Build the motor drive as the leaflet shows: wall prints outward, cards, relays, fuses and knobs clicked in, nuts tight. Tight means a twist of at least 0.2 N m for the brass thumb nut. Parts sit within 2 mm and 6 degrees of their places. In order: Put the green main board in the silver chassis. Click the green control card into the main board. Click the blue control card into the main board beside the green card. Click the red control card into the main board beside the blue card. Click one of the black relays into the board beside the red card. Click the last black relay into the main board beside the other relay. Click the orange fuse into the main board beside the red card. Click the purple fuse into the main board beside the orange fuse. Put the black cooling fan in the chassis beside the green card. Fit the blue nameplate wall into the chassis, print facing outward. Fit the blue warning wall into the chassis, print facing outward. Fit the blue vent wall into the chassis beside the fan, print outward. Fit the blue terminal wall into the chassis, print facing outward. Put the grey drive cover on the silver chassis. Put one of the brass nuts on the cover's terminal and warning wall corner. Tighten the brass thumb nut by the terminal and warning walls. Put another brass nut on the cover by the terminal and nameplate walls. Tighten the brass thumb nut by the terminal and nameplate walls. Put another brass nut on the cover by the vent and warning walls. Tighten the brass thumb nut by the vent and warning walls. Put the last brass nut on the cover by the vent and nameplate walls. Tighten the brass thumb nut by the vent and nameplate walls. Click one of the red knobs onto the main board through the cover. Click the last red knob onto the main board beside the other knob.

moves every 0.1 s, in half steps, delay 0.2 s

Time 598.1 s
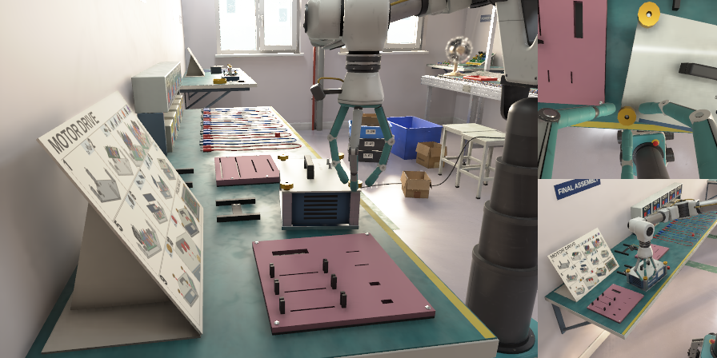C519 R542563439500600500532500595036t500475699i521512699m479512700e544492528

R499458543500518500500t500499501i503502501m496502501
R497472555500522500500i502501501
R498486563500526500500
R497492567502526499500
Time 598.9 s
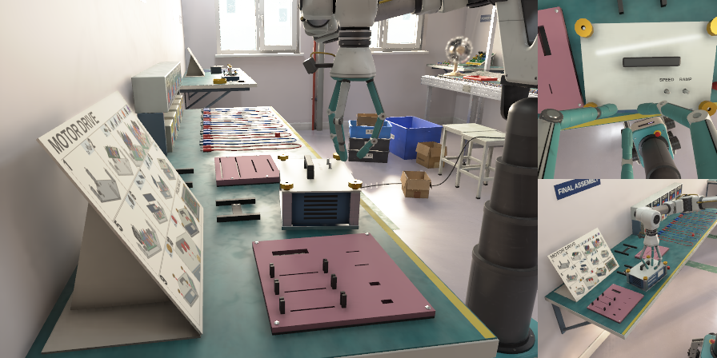C519 R540554457500600500554500584033t500477700i520511700m480511699e542488543

R491502631500552500500
R491506627502552499500
R494514622502550499500
R494524617502548499500
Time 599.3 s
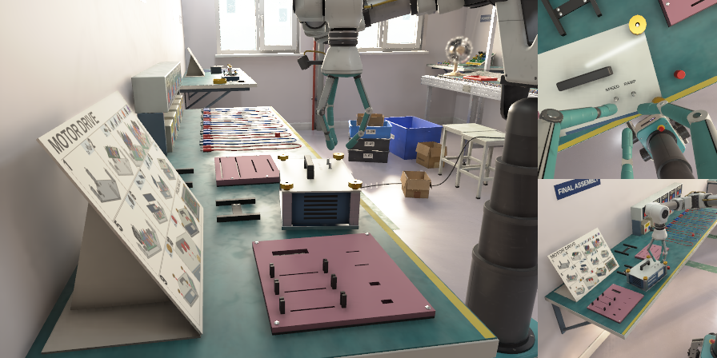C519 R538554479500600499576501565033t500477700i520511700m480511699e545489564

R494542611500546500500
R494558600500540500500
R496576576500530500500
R499584549502520499500
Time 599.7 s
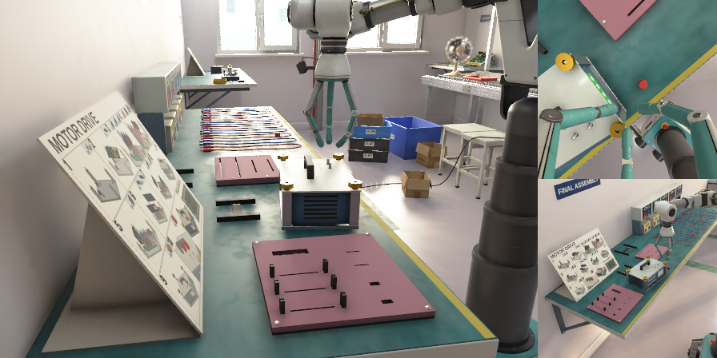C519 R537560499500600500592501540033t500477700i520511700m480511699e552490584

R498576524
R501558508
R502532499501502502500
R504514499
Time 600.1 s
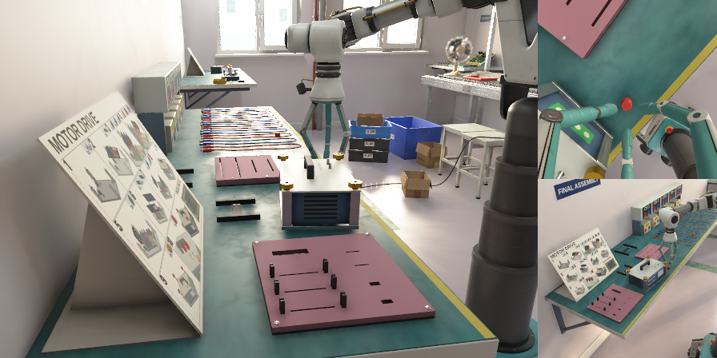C519 R536573508500600500596500529033t500477700i520511700m480511699e559494593

hold
R502498499500500500500
hold
R502500499
R501514497
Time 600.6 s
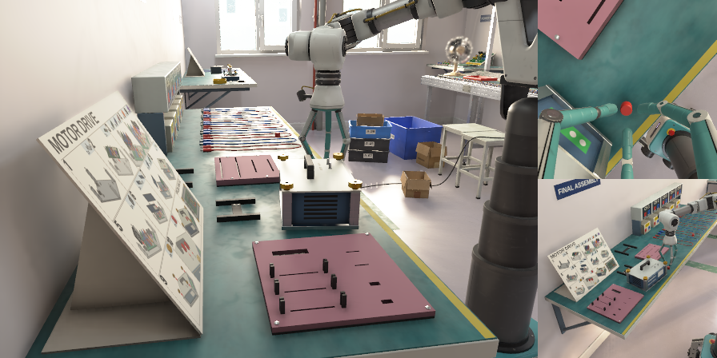C519 R536577508500600500596500529033t500477700i520511700m480511699e559495593

R503528497
R503538497
R503536497
R502524499
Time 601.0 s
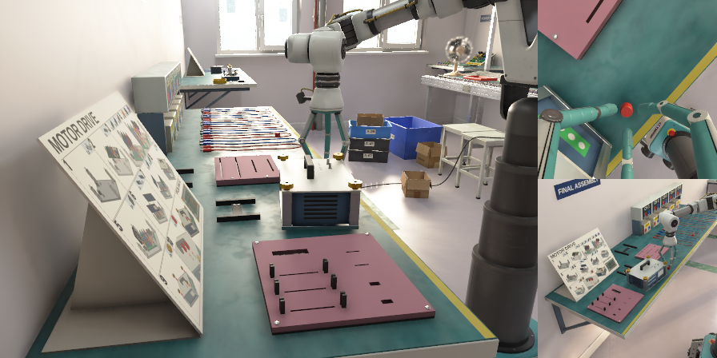C519 R536579508500600500596500529033t500477700i520511700m480511699e559496593

hold
R502502499
hold
hold
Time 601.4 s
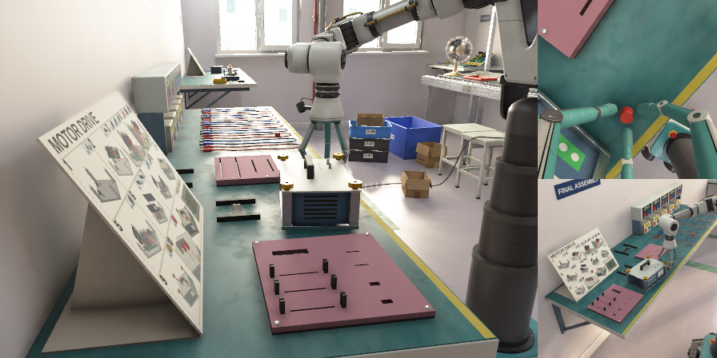C519 R536584508500600500596500529033t500477700i520511700m480511699e560498592

Rt500503500i497499500m503499500
Rt500505500i495497500m504498500
Rt500505500m504498500
Rt500505500i496497500m504498500
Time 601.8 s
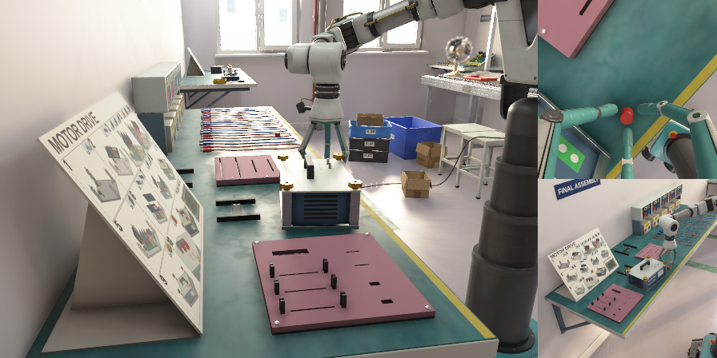C519 R536584508500600500596500529030t500479700i518511700m481511699e560498592

Rt500505500i496498500m504498500
Rt500504499i496498499m504498499
Rt500511496i486492495m513492495
Rt500516494i479487491m521488491
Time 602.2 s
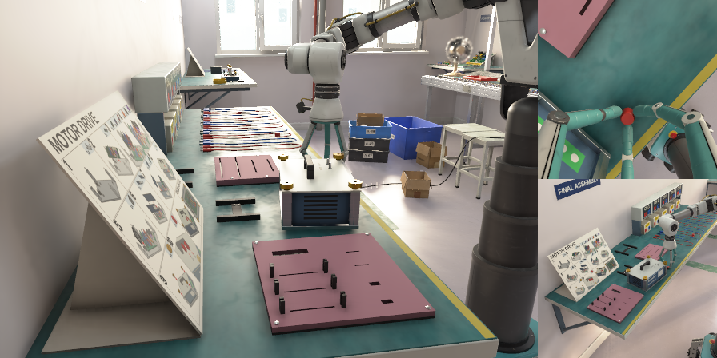C519 R536584508500600500596500529018t500485700i513508700m486508700e560498592

Rm520489492
hold
Ri481489492
Rt500514495i481490492m518488492
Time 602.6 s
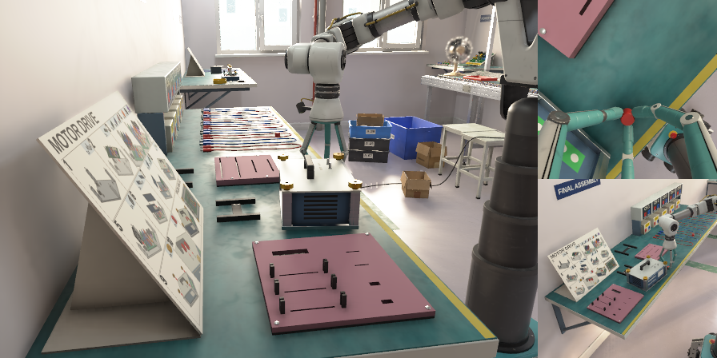C519 R536584508500600500596500529014t500487699i512506699m488508699e560498592

hold
hold
R502478499
R502458499
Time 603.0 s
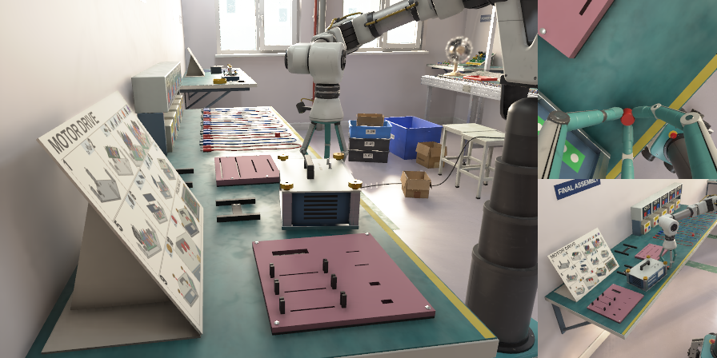C519 R536584508500600500596500529014t500487698i511507699m488507699e560498592

R502428495500502500500
R502406489500506500500
R502392478500514500500
R500388464500524500500
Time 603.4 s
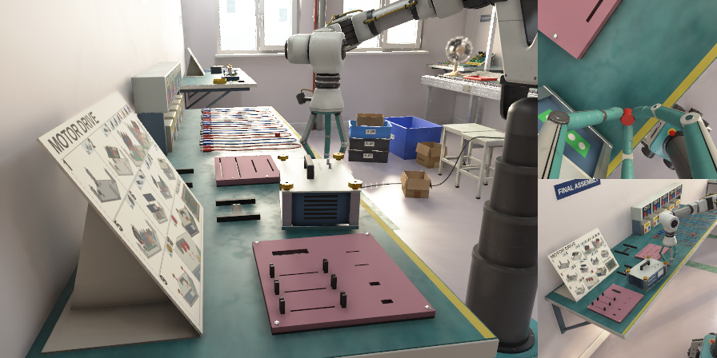C519 R536576508500600500596500528014t500487698i511507699m488507699e559496593

R498398443500538500500i481488491m519488492e464470456
R498410424500550500500
R497434416502558499500
R499458415501558497500
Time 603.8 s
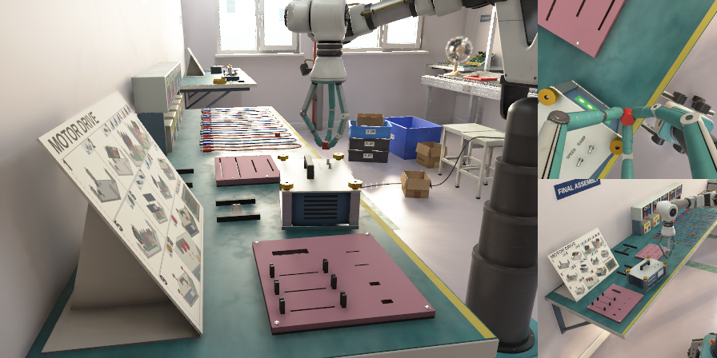C519 R535558501500600500599501512014t500487698i511507699m488507699e555491589

R498476420500556500500
R498488424500554500500t500515495i480489491m520487491
R497502429500550500500
R499516434500546500500
